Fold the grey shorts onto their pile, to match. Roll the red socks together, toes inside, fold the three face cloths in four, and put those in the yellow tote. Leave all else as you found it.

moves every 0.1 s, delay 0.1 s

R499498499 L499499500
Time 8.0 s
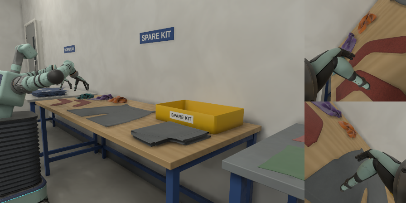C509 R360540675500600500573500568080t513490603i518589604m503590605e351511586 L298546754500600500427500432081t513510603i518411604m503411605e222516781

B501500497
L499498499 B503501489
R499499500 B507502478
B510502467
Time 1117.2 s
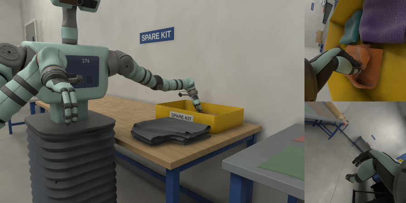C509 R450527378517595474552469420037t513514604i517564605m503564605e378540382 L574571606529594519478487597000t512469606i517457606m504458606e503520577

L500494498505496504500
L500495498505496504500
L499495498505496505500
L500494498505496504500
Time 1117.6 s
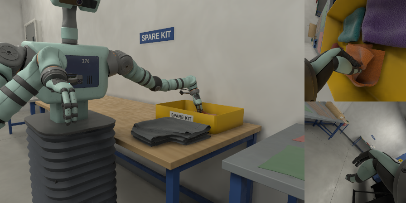C509 R450527378517595474552469420037t513514604i517564605m503564605e378540382 L575570605521594528473477594000t512469606i517457606m504458606e501521577

L500495498506496504500
L500495498505496504500
L500494499505496504500
L500494499505495504500
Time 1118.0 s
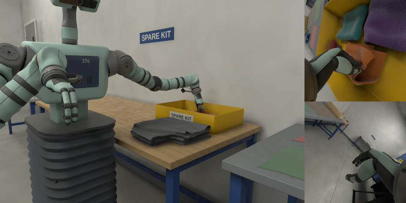C509 R450527378517595474552469420037t513514604i517564605m503564605e378540382 L575568605512592537469468590000t512469606i517457606m504458606e501521577

L500495498506495504500
L501495498506496504500
L500495499504497504500
L499496499502498503500
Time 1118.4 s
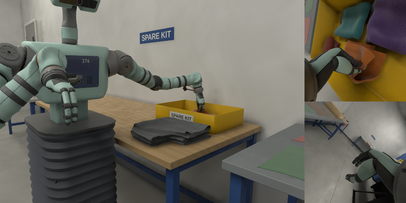C509 R450527378517595474552469420037t513514604i517564605m503564605e378540382 L575566604504589546466458584000t512469606i517458606m504458606e502520577

L499497499501499501500
hold
hold
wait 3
L498501501500499500500
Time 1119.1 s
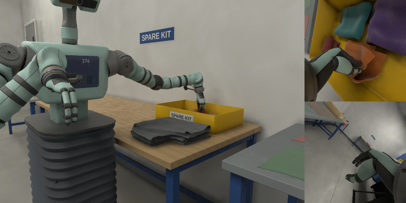C509 R450527378517595474552469420037t513514604i517564605m503564605e378540382 L575566604501588547466457583000t512469606i517458606m504458606e503519577

L497504501500498500500
L495506502499497499500
L495508502498496499500
L496508502498494498500
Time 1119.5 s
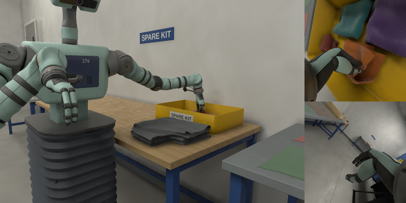C509 R450527378517595474552469420037t513514604i517564605m503564605e378540382 L574569605500589546462458582000t512469606i517458606m504458606e502521577

L496507502498493497500
L496504502498494497500
L497502501499496498500
hold
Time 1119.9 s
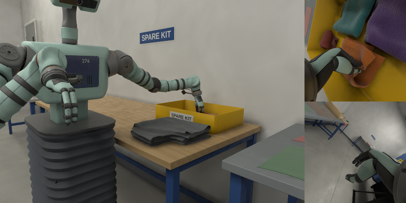C509 R450527378517595474552469420037t513514604i517564605m503564605e378540382 L573572606499590543454462580000t511469606i517458606m504458606e500523577

hold
hold
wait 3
L498498502t503483494i500510496m500503498
L497498503499499499500t502495497i501499499m500494499
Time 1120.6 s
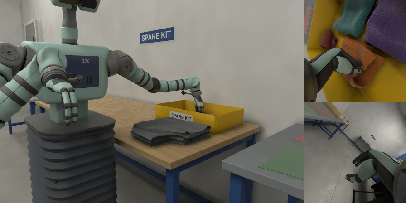C509 R450527378517595474552469420037t513514604i517564605m503564605e378540382 L573572606499590543453462579000t511469606i517458606m504458606e499524577

L497497503t501509499i501485501m500483500
L497497503t501514499i500481500m500481500
L497497503499500499500t501515499i499481499
L497497503t500509500i500491499
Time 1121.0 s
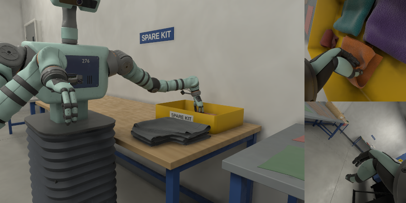C509 R450527378517595474552469420037t513514604i517564605m503564605e378540382 L572572607500591542452463579023t513478605i518444606m503442606e498523578

L497497503500499499500t500503500m500498500
L497497503500499499500i500499500
L497497503i500500501
L497497504499500499500
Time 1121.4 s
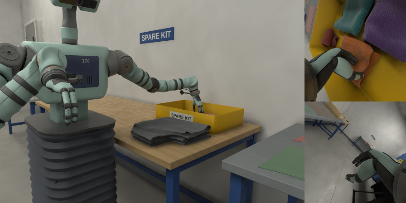C509 R450527378517595474552469420037t513514604i517564605m503564605e378540382 L572572608500591541451464579033t513484605i518438605m503438606e497523579

L497497504i500501500
L497497503499499499500
hold
L498498500
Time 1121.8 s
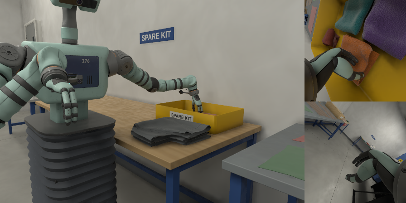C509 R450527378517595474552469420037t513514604i517564605m503564605e378540382 L571571610501592540450466579033t513483605i518438605m503438606e497523579

hold
hold
L498498501498499498500t500502500i500497500m500497500
L497498502496499497500t500508500i500492500m500492500
L496498503494498496500t500508500i500492500m500492500
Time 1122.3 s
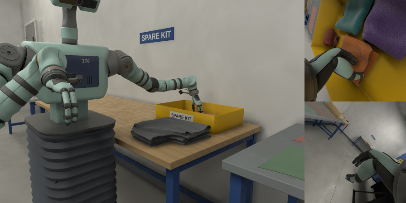C509 R450527377517595474552469420037t513514604i517564605m503564605e378540382 L571571610502592539449467579033t513484605i518438605m503438606e496523579

L496498503492497495500i500494500
L496499503491496494500
L496500503490496494500
L496499503490496494500
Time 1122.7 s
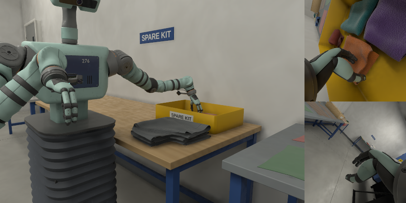C509 R450527378517595474552469420037t513514604i517564605m503564605e378540382 L570571611506595530444478580048t513491605i518430605m503430606e495524580

L496499502491496494500
L497500501491496494500
L498500501491496495500
L498501500490496495500
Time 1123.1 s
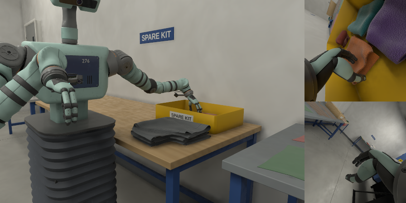C509 R450527378517595474552469420037t513514604i517564605m503564605e378540382 L569572611515598515438497578049t513491605i518430605m503430606e494525580

L497501500490496496500
L497502500491495496500
L497502499491495496500
L497503499490495496500
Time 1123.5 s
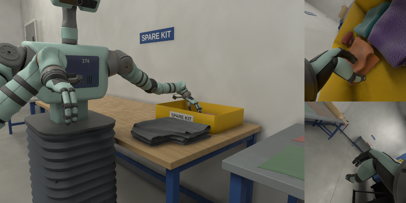C509 R450527378517595474552469420037t513514604i517564605m503564605e378540382 L569573611521598502433513573049t513491605i518430605m503430606e494525580

L497504500490495496500
L498504500492496497500
L498503500495498498500
L498501499
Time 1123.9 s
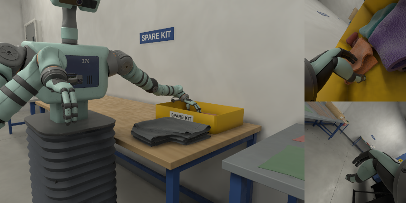C509 R450527378517595474552469420037t513514604i517564605m503564605e378540382 L568576610526596489429527565049t513491605i518430605m503430606e496523579

L499500499499500500500
L499500500
hold
Lt501501500
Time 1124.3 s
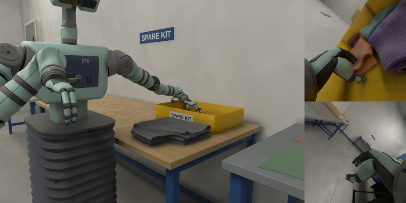C509 R450527377517595474552469420037t513514604i517564605m503564605e379540382 L568576610527595487429529564049t512492604i518430605m503430606e498521580

Lt501496500i500503500m500503500
L500500499t501494500i500508500m500509500
L501500498499500499500i500510500m500505500
L501500498498500498500t500495500i500505500m500506500e510486499
L500499497498500498500t500496500i500504500m500505500e513481499
